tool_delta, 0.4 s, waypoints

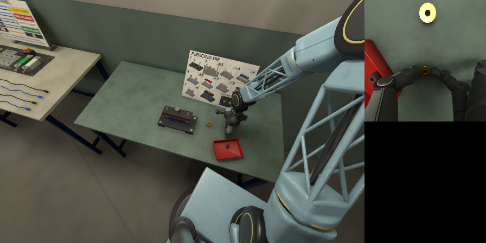R 279 797 431, 0 100 0, 29 0 96, 24, tips 0 -25 176, 30 119 162, 0 22 178, -30 121 161. Camera 821, 0 86 51, 100 0 0

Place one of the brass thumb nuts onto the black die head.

R500500492500500500484t500511496i500491507m500484494r500488510
